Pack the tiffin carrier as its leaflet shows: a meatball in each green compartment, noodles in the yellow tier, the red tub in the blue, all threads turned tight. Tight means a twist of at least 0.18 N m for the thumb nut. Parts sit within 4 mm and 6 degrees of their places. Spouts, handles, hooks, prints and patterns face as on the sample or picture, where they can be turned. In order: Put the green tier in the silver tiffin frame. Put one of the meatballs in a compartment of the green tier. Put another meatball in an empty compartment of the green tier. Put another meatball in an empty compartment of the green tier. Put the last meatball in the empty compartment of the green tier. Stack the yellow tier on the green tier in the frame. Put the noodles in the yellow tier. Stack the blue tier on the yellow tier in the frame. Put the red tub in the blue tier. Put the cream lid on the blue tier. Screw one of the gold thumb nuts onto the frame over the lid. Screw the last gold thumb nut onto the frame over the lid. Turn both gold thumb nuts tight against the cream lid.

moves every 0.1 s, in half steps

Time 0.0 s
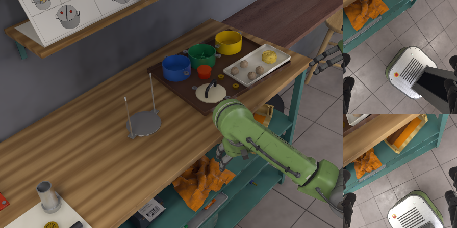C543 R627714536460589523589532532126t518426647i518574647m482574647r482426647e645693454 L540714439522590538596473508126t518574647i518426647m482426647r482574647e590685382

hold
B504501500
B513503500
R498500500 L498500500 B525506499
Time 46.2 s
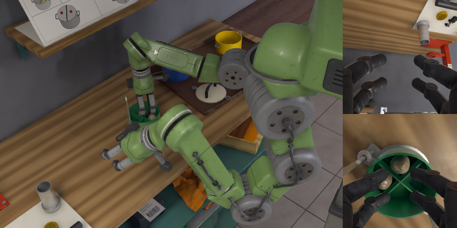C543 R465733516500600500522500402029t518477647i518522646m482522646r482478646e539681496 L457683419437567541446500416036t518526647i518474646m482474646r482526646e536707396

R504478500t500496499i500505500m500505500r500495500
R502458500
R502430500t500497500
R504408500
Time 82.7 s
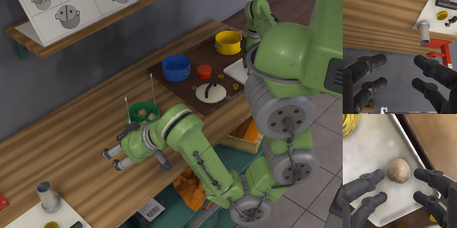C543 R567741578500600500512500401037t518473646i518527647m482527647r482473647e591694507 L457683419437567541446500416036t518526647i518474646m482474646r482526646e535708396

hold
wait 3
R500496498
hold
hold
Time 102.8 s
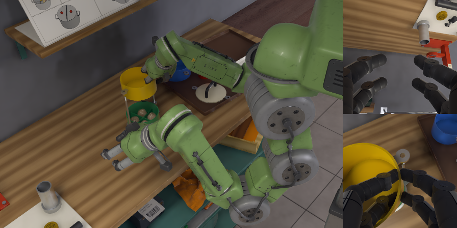C543 R474702519471579555592507538000t518494646i518506645m482506646r482494646e563683481 L457683419437567541446500416036t518526647i518474646m482474646r482526646e535708396

R502508500500498502500
R502516500500496504500
R504518502
R504516502498498502500
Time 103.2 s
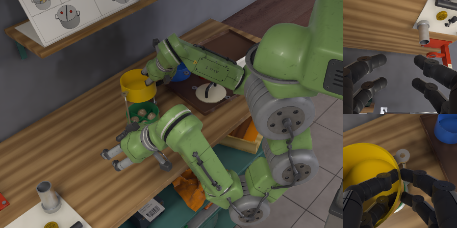C543 R474704519469578554591508540000t518494646i518506645m482506646r482494646e565685481 L457683419437567541446500416036t518526647i518474646m482474646r482526646e535708396

R504512500
R502508500
R502510500
R502512500
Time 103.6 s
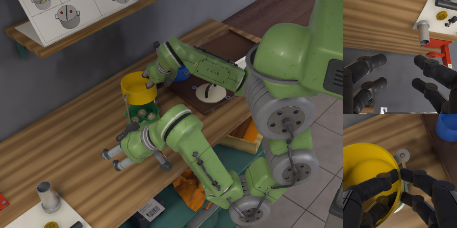C543 R474707519469578553591509540000t518494646i518506645m482506646r482494646e566686481 L457683419437567541446500416036t518526647i518474646m482474646r482526646e535708396

hold
hold
hold
R504516500t501525484i500466477r500535474
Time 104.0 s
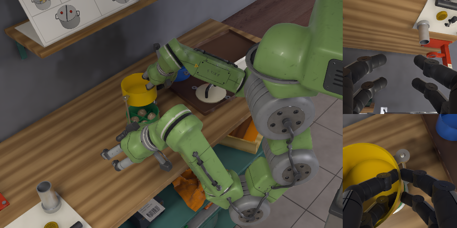C543 R474708519469578553591509540000t518494646i518506645m482506646r482494646e566686481 L457683419437567541446500416036t518526647i518474646m482474646r482526646e535708396

R502536500
R502554500
R502562500
R504562498
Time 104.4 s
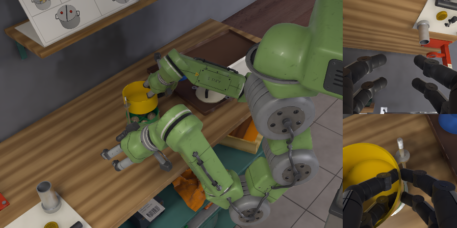C543 R474719519469579553591509540000t518494646i518506645m482506646r482494646e568690481 L457683419437567541446500416036t518526647i518474646m482474646r482526646e535708396

R504550498
R504532498
R502516500
R502506500
